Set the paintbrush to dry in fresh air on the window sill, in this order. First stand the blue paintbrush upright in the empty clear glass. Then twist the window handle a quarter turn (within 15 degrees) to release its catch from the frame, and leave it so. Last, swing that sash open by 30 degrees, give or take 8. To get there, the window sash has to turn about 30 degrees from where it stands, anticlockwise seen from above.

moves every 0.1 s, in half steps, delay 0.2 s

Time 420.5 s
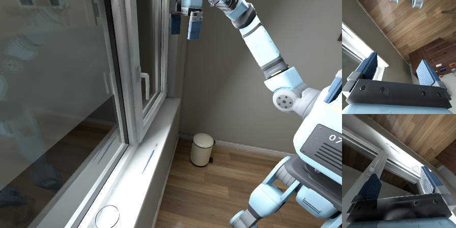C533 R512519400500600500553500415094e584503463 L589534309500600500554500416094e657503238

hold
R500504500 L500504500
R500518500e500518500 L500518500e500518500
R500534500e500536500 L500534500e500536500
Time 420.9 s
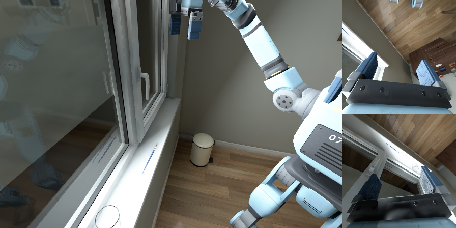C533 R512519400500600500553500415094e584503463 L589534310500600500554500416094e657503237

R498546501e501544502 L498546501e500544500
R498552501e501544504 L498552501e498544497
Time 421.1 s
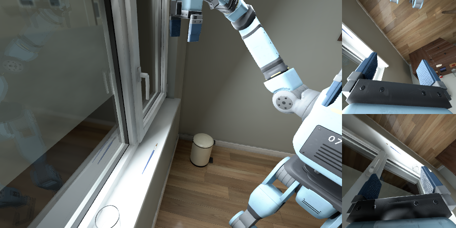C533 R513523400500600500553500415094e584507463 L589538309500600500554500416094e657507237

R500546500e500542503 L500546500e499542498
R502540499e500540500 L500538500e500540500
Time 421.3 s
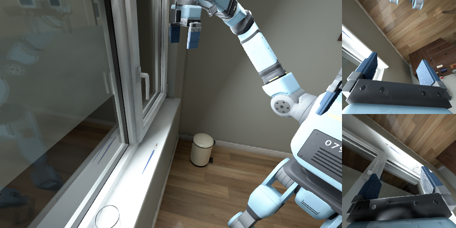C533 R512529400500600500553500415094e584512464 L589544310500600500554500416094e656512237

R502538499e500540500 L502538499e500540500
R500534500e500538497 L502536499e501538502
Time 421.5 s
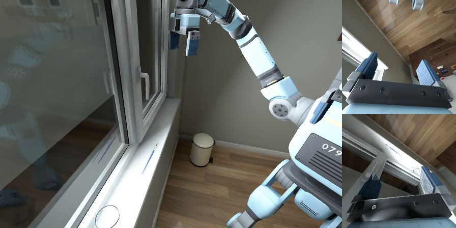C533 R512534400500600500553500415094e584517464 L589548310500600500554500416094e656517237

R498524501e501532494 L500524500e504532505
hold
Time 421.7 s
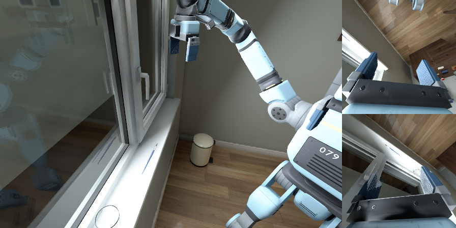C533 R512538400500600500553500415094e584521463 L589553309500600500554500416094e656521237

hold
hold
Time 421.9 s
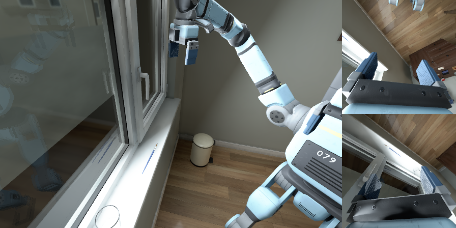C533 R512539400500600500553500415094e584524463 L589554309500600500554500416094e657523238

hold
hold
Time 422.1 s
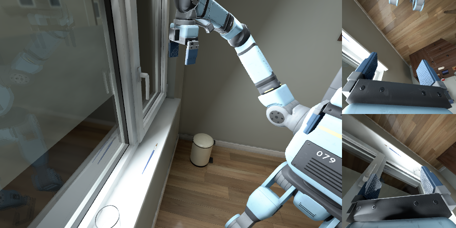C533 R512539400500600500553500415094e584523463 L589554310500600500554500416094e657523238

hold
R499502506500504500500
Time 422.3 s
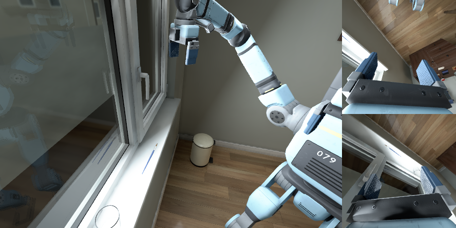C533 R512539400500600500553500415094e584523463 L589554309500600500554500416094e657523238

R499504518500510500500
R495508534500518503500
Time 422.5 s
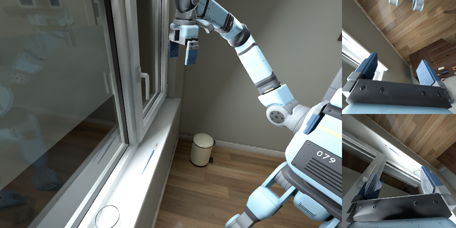C533 R512539401500600500551500414094e584523463 L589554309500600500554500416094e657523238

R491514549500526503500
R490520564498534501500
